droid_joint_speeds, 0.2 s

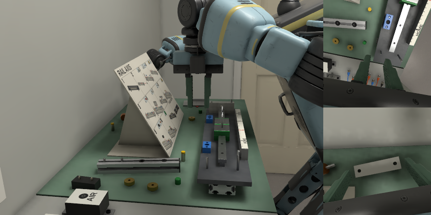R joints 120 33 -109 77 -102 51 41, 695 -210 907, 49 10 -87, 19 -98 0, 108. L joints 122 79 -73 123 -76 109 -43, 370 380 1066, 0 0 -100, -100 0 0, 27. Torso joints 418. Base. Camera 325 1100 1268, 18 -94 -28, -98 -17 -3

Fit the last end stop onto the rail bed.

[-0.12, -0.10, 0.01, -0.20, 0.00, -0.08, -0.08, 0.02, 0.00, 0.00, 0.00, 0.00, 0.00, 0.00, 0.00, 0.75, 0.000, 0.000, 0.000, 0.00]
